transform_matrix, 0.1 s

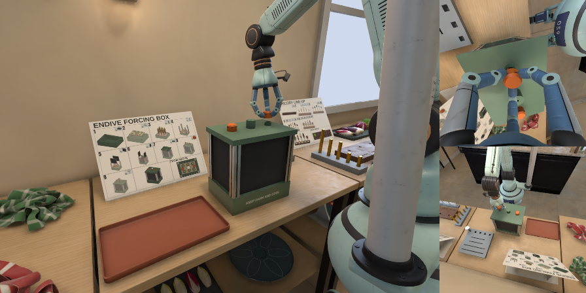R 370 9 303, -21 -3 -98, -70 70 13, 25, tips 0 -20 144, 17 10 145, -19 11 145. Base. Camera -175 555 449, 80 -50 -34, -54 -84 0
matrix: -0.679 -0.703 -0.210 0.370 -0.714 0.699 -0.030 0.009 0.168 0.129 -0.977 0.303; gripper: 0.025; thumb: 0.000 -0.020 0.144; index: 0.017 0.010 0.145; middle: -0.019 0.011 0.145
base: 0.000 0.000 0.000

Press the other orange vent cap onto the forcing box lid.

matrix: -0.678 -0.703 -0.213 0.369 -0.715 0.699 -0.033 0.008 0.172 0.130 -0.977 0.298; gripper: 0.011; thumb: 0.000 -0.001 0.134; index: -0.010 -0.004 0.128; middle: 0.009 -0.004 0.127
